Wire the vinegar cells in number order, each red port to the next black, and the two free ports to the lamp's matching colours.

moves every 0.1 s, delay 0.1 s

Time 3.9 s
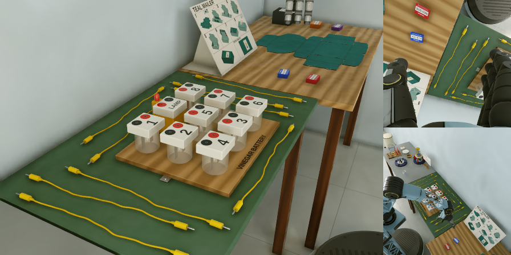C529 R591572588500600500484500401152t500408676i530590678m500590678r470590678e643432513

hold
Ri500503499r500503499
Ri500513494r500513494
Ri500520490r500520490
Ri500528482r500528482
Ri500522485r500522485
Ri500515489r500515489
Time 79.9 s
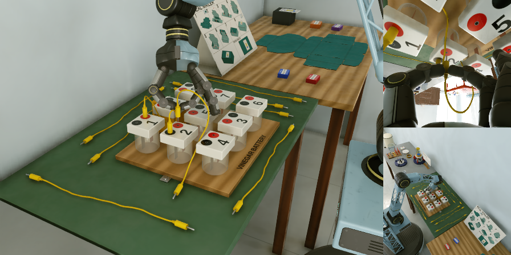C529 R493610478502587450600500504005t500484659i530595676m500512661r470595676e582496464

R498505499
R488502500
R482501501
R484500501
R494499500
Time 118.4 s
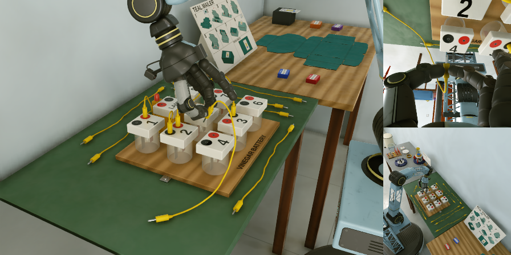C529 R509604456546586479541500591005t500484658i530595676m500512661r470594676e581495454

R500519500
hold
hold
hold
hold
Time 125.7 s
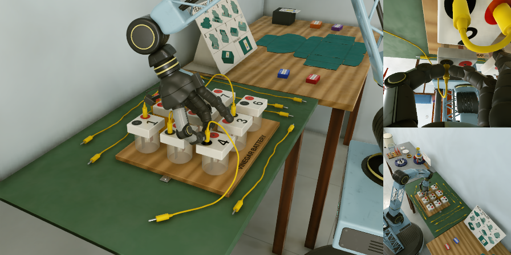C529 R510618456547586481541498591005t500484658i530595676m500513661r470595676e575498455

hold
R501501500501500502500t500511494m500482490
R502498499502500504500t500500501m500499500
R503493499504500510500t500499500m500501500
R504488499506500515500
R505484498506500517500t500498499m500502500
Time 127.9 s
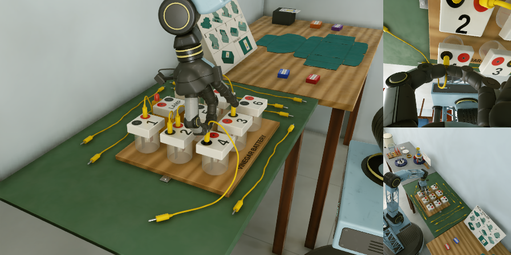C529 R511612455522597490541500591000t500486658i530623658m500509661r470624658e597490449

R500504500t500515490i500492506m500475482r500492506
R501507500t500512492i500492506m500479486r500492506
R501510500t500513492i500492505m500478486r500492506
R501512500t500515491i500492505m500475484r500492505
R501514500t500517490i500492505m500473481r500492505
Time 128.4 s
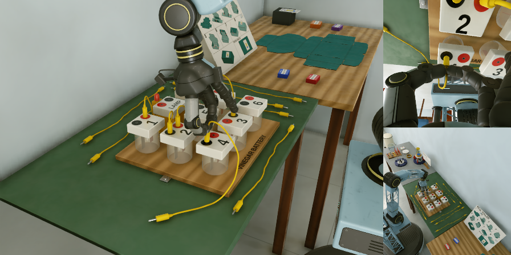C529 R511613455522597490541500591000t500486658i530610668m500510660r470611668e596490450

R502514500t500518488i500492505m500471478r500492505
R503513499t500520487i500492504m500468476r500492505
Ri500491504r500493504
Ri500493504m500468477r500496502
hold
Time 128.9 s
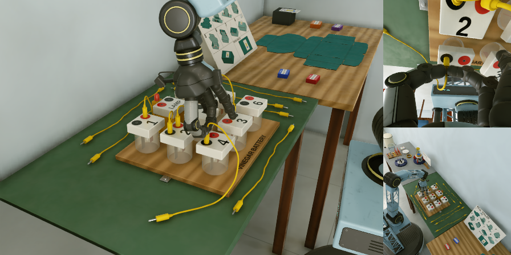C529 R511614455522597490541500591001t500486657i530598674m500510660r470600675e596490450

Ri500498501m500469478
R503510500t500514492i500506497m500477485r500507496
R503508500t500502497i500517491m500495495r500515491
R503506499t500493501i500522487m500509500r500516490
R502504499t500491501i500517489m500511501r500516489
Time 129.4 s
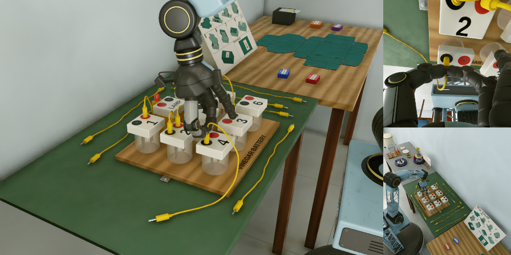C529 R511614455522597490541500591001t500485656i530606671m500510658r470608670e596490450

R502501500t500490503i500512491m500513503r500513490
R501498500i500510492m500507502r500510492
R500495500t500498501m500502501
R499493500m500499500
R497488501
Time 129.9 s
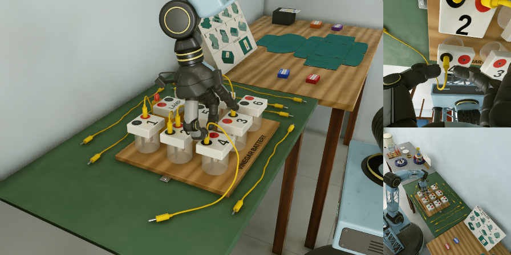C529 R512613455522597490541500591022t500476658i530624658m500521660r470623658e596490450

R495482499t500501500
R491476489
R486474477500498501500
R480479465503490505500
R476489457506481509500
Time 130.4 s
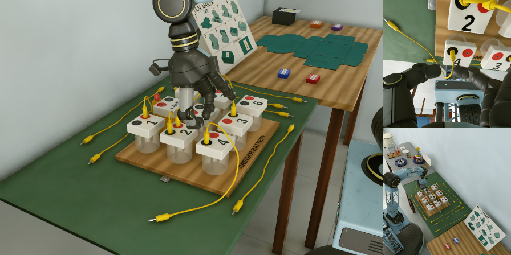C529 R507602449521597491539500592020t500477658i530624658m500521660r470624658e598489447

R474498449507472512500
R472504447507467513500
R471507447506466511500
R472511449505467508500
R477527459503473505500
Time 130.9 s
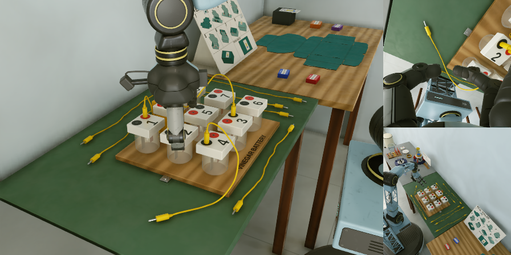C529 R492603423502600509487491599020t500478658i530624658m500520660r470624658e594490441

R485543471502481503500
R492554486500490502500
R498556496e472510500
R501547502
R501534502
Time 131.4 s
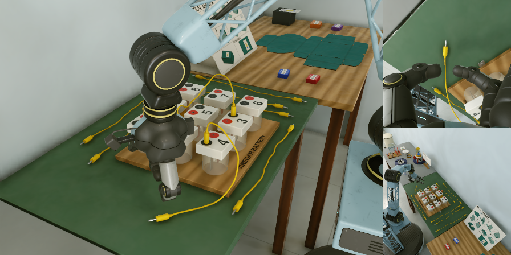C529 R486626413496599512465488593020t500478658i530624658m500520660r470624658e579495439

R501518500
hold
hold
hold
hold
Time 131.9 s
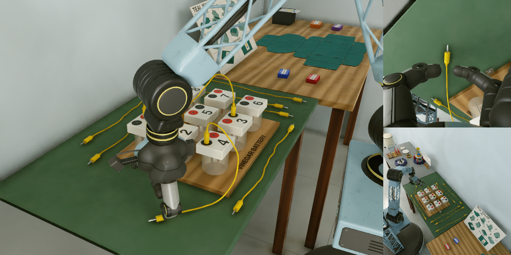C529 R486633413496599511465488593020t500478658i530624658m500520660r470624658e577496439

hold
R500500501
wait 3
R500509501
R500518503
R499525504500501500500
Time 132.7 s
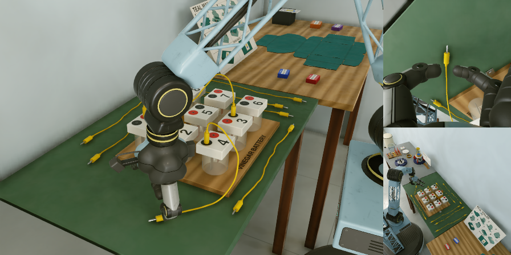C529 R486635413495599511465488593020t500478658i530624658m500520660r470624658e576497439

R499525503e483508503
R500522503e485507504
R499515502
R500507501
hold
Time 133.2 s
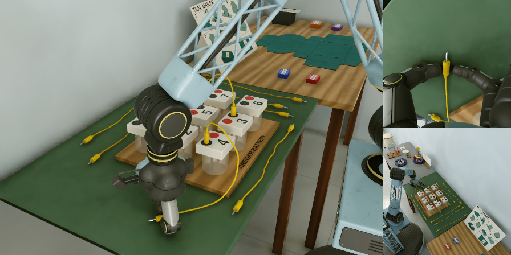C529 R486645414496599511466488593019t500478657i530624658m500520660r470624658e569500439

hold
Rt500502501m500496500
Rt500503501m500495500
Rm500495500
Rt500503501m500495500
Rt500503501m500495500
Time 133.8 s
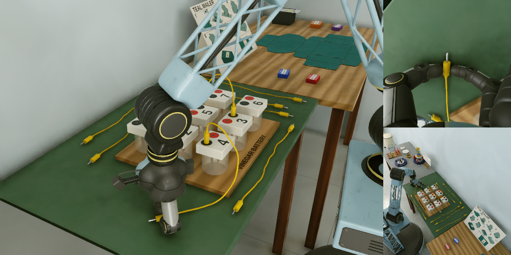C529 R486645414495599511466488593011t500481657i530624658m500515660r470624658e569500439

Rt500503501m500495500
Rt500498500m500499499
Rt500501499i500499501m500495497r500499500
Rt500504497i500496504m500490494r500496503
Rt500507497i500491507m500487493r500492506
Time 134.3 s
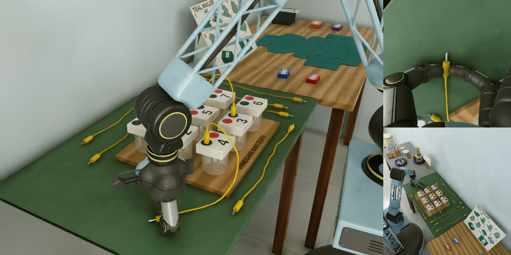C529 R486646414495599511466488593007t500482657i530624658m500512660r470622660e569500439

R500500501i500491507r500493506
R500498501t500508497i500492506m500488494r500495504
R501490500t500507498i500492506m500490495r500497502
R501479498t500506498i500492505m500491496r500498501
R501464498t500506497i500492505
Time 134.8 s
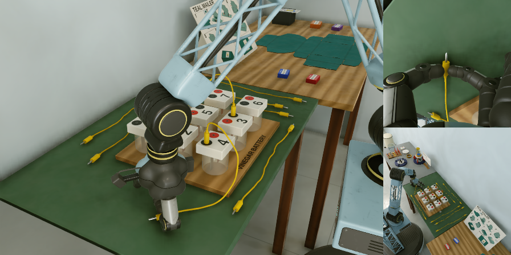C529 R486643414495599511466488593005t500483657i530612668m500511660r470610669e570500439

R500450499m500490494r500499501
R500439500t500508496i500493504m500488494r500496502
R501436500501501499500t500509496m500487493
R509440506501505499500i500494503r500497501
R521448515501512498500t500509495i500495502r500495503
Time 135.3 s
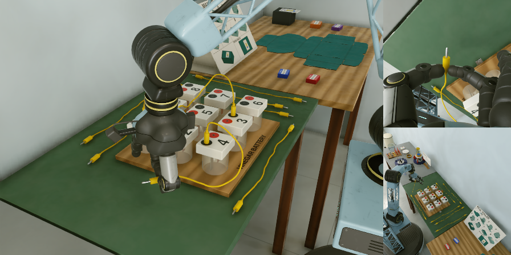C529 R487612415496599512469487594004t500484658i530601674m500511660r470605671e588492441

R535461526502519496500i500496502r500493504
R544477533502525494500i500496502
R550488537502528490500
R552492538502530485500
R551494538500531479500
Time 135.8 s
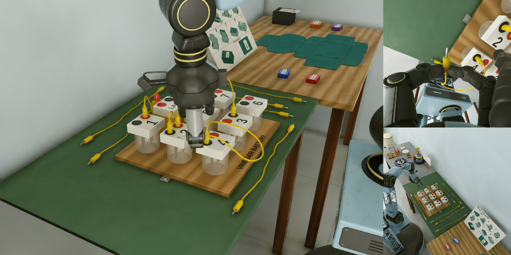C529 R510599431514598513510486599004t500484658i530596676m500511660r470599675e606487443

R550496539496532473500
R544509536494529474500
R533531528494522479500
R521543516495514486500
R509541507
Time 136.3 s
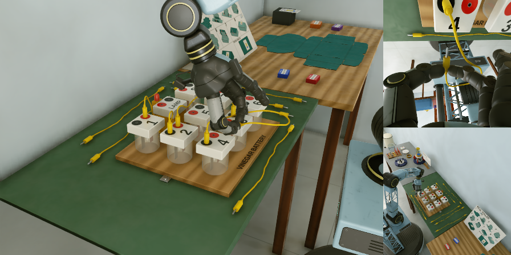C529 R531608446549586490546483587004t500484658i530596676m500511660r470599675e596490448

R503527502i500499500m500485492r500499500
R501512500501500499500
hold
Rt500509495r500497501
hold
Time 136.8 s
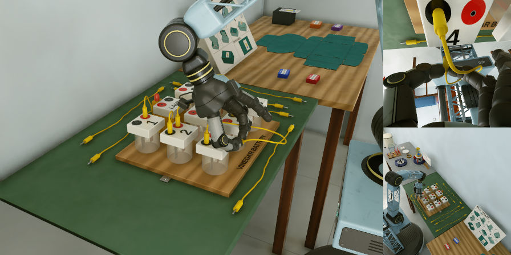C529 R531615447551585490547482587004t500484658i530594676m500511661r470597675e591491449

hold
hold
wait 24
R500489500500501502500
R500477502502503503500
R501465512505506507500
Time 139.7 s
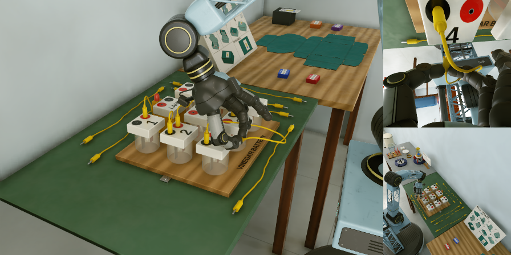C529 R531611447549587490549482586004t500484658i530594676m500511661r470595676e595490449

R500462523507509510500
R501471538510511513500
R500487549512513514500
R499502555513513513500
R500510554513513512500
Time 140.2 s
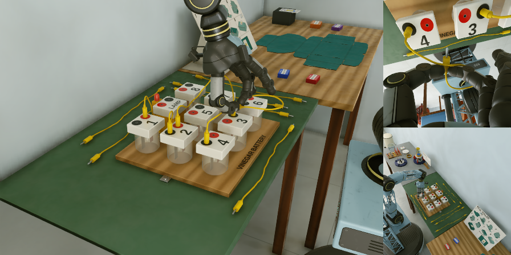C529 R531600468527596498569482570004t500484658i530594676m500511661r470595676e615486447

R499518549514512511500
R500523540515511510500
R501528524512509508500
R501531510508506506500
R502528503505503503500
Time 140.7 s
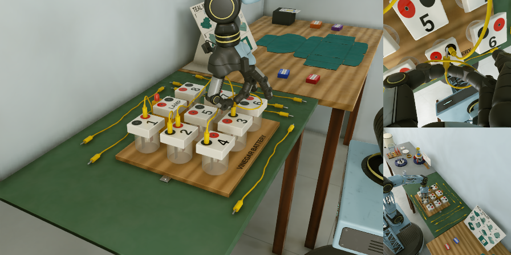C529 R530612485513598514583481553004t500484658i530594676m500511661r470595676e617486448

R502522502
R502518502
R502516502
R502510501
hold
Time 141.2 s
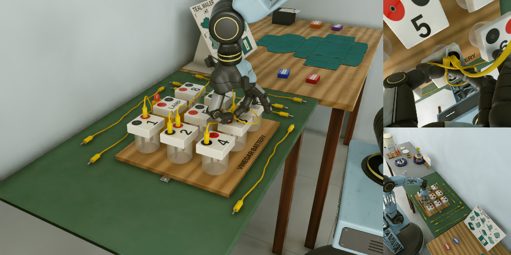C529 R531620486512598516583481552004t500484657i530594676m500511660r470595676e614486449

hold
R500496499
R499484498
R498466498
R499454498500497500500
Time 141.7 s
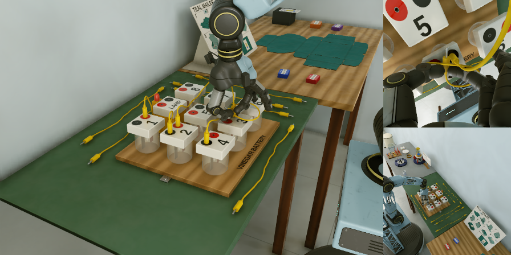C529 R531613485512598516584481552004t500483658i530594676m500511661r470595676e618486447

R499454497499486499500
R499463495498474498500
R498479493497466497500
R498492493497463496500
R498501493497463495500
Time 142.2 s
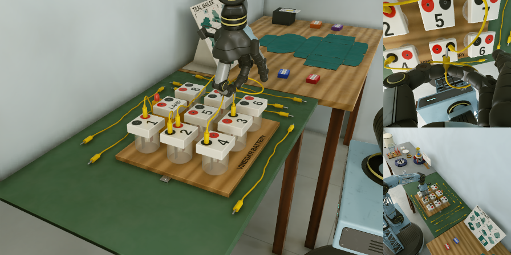C529 R530598483508598517557481580004t500483658i530594676m500511661r470595676e627485445

R499503493498464495500
R499504493498465494500
R498505493499465492500
R497505493500466490500
R498505492501467489500
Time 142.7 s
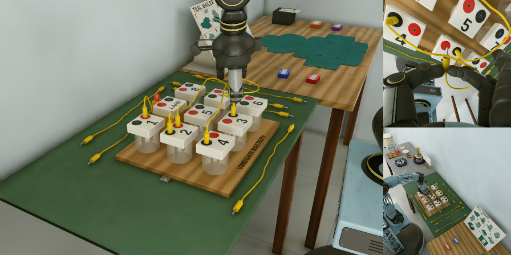C529 R529600479510598520488481597004t500483658i530594676m500511661r470595676e626485445

R498505492503468488500
R498505492505468487500
R498506491507468487500
R499510492509469487500
R500518492511469489500
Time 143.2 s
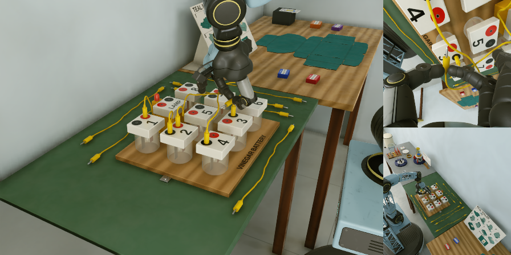C529 R528603475515592535437482575004t500483658i530594676m500511661r470595676e621486445

R500525492511472491500
R501528494507482494500
R500526497503492498500
R500516500501497500500
hold
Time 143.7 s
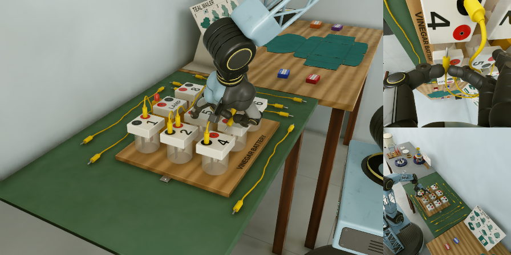C529 R528615473511585551413483547004t500483658i530594676m500511661r470595676e613486444

hold
hold
hold
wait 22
R502506503
R503511504
